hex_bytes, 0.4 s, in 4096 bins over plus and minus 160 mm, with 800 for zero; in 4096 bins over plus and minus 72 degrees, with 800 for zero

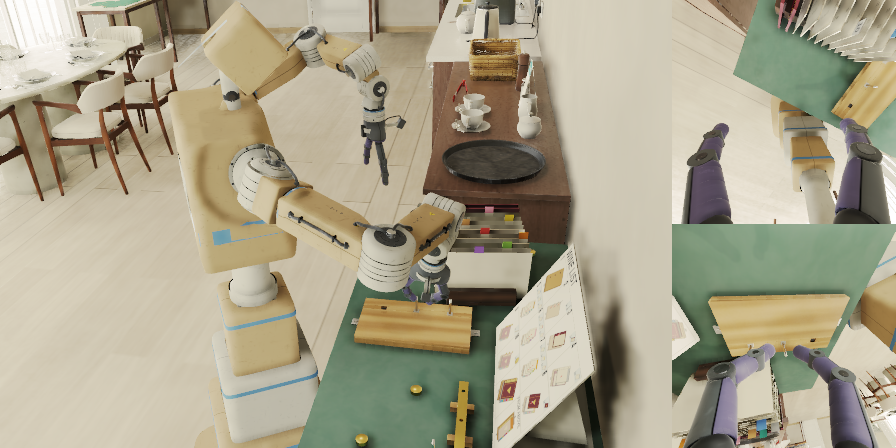R 149 857 1178, -8 91 40, -96 -18 21, 20, tips 0 -19 146, 0 18 147. L 68 703 1571, 0 100 0, 30 0 -95, 126, tips 0 75 146, 0 -74 147. Base. Camera 1007, -3 48 88, 100 6 0

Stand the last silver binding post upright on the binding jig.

C596F56F08748979E8D6C800800800800800800800800800800800800000800800800800800800800800800
